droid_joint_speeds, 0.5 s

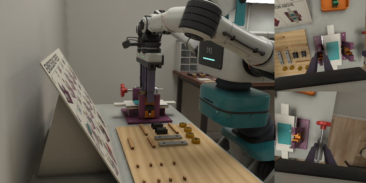R joints 132 48 -119 125 -65 79 -114, 353 -195 872, 0 0 -100, 1 -100 0, 29. L joints 112 19 -95 105 -69 87 -95, 379 28 886, 0 0 -100, 1 -100 0, 20. Torso joints 219. Base. Camera 602 976 1122, -18 -96 -21, -98 18 2

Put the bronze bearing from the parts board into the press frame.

[0.00, 0.00, 0.00, 0.00, 0.00, 0.00, 0.00, 0.85, -0.01, 0.00, -0.03, 0.02, -0.02, -0.04, 0.01, 0.70, 0.001, 0.000, 0.000, 0.000]
